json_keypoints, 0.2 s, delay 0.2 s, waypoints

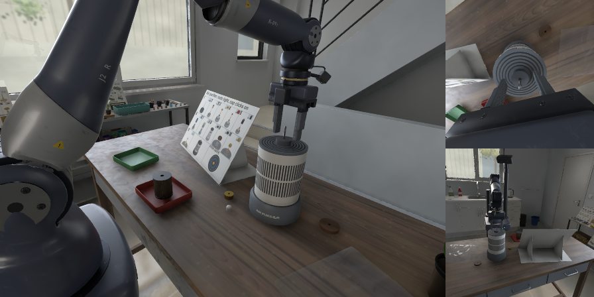R 589 -56 250, -1 -1 -100, -10 -100 1, 58. Base. Camera 104 -372 438, 59 70 -40, 77 -64 3
{"arm": {"points": [589.4, -55.2, 369.5, 592.5, -17.0, 249.3, 584.7, -94.7, 249.8]}, "base": [0.0, 0.0, 0.000]}

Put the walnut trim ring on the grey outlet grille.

{"arm": {"points": [657.0, -98.6, 369.5, 661.5, -55.5, 249.3, 651.8, -142.7, 249.7]}, "base": [0.5, 0.0, 0.000]}
